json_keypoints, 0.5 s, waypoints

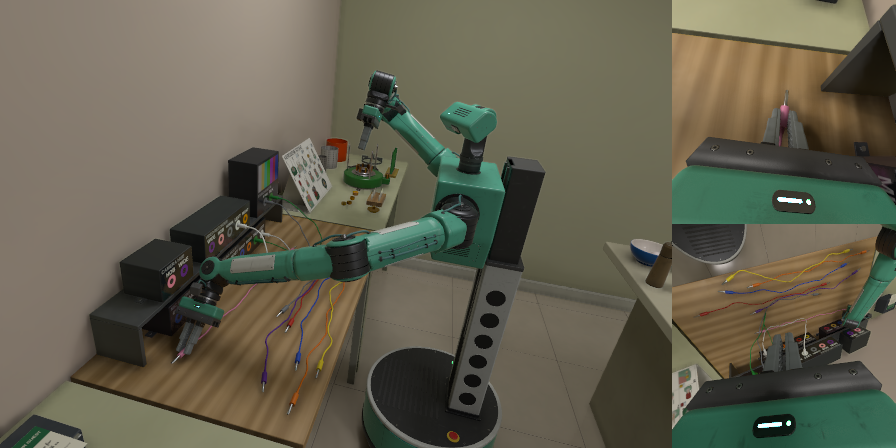R 410 92 452, 15 34 -93, 0 94 35, 5. L 703 709 22, 8 70 -71, 99 -10 1, 12. Base. Camera 173 1435 785, 20 -89 -42, -96 -25 8
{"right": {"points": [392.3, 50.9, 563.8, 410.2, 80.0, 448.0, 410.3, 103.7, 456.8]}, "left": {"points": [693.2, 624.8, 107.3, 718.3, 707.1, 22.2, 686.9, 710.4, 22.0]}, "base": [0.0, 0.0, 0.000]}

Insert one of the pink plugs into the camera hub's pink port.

{"right": {"points": [391.6, 50.9, 563.9, 409.5, 78.9, 447.8, 409.6, 104.9, 457.3]}, "left": {"points": [608.3, 718.2, 274.0, 654.4, 790.5, 189.5, 636.3, 799.0, 189.3]}, "base": [0.2, 0.0, 0.000]}
